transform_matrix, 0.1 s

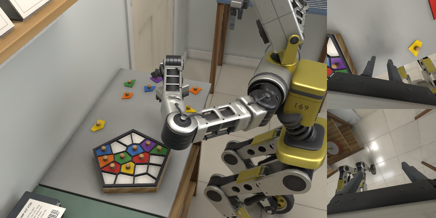R 320 -440 153, 0 0 -100, 0 -100 0, 110. L 351 214 70, 0 1 -100, -51 -86 -1, 34. Base. Camera -47 1096 901, 34 -69 -64, -90 -44 0
right matrix: 1.000 0.000 0.000 0.320 0.000 -1.000 -0.001 -0.440 0.000 0.001 -1.000 0.153; gripper: 0.110
left matrix: 0.859 -0.512 0.001 0.351 -0.512 -0.859 0.011 0.214 -0.005 -0.010 -1.000 0.070; gripper: 0.034
base: 0.000 0.000 0.000

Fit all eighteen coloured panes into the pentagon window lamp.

right matrix: 1.000 0.000 0.000 0.320 0.000 -1.000 0.001 -0.440 0.000 -0.001 -1.000 0.152
left matrix: 0.562 -0.827 -0.001 0.344 -0.827 -0.562 -0.001 0.153 0.000 0.001 -1.000 0.063
